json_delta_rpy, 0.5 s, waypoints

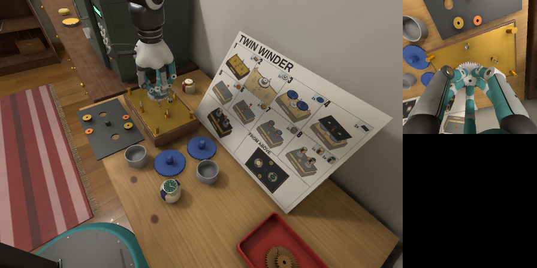R 522 263 125, 0 -1 -100, 90 44 0, 23, tips 0 -19 147, 18 -6 148, 12 16 147, -11 15 147, -17 -6 146. Camera 396 -240 505, 33 57 -76, 89 -45 5

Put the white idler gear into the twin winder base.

{"arm": {"position": {"x": 1.4, "y": 11.5, "z": -28.1}, "rotation": {"roll": 0.4, "pitch": 0.0, "yaw": 0.0}, "grip": 0.05, "thumb": {"thumb_x": 0.0, "thumb_y": 10.2, "thumb_z": -4.9}, "index": {"index_x": -14.3, "index_y": 4.7, "index_z": -7.3}, "middle": {"middle_x": -7.3, "middle_y": -12.0, "middle_z": -6.9}, "ring": {"ring_x": 8.5, "ring_y": -12.2, "ring_z": -7.1}, "little": {"little_x": 10.0, "little_y": 6.0, "little_z": -6.0}}}
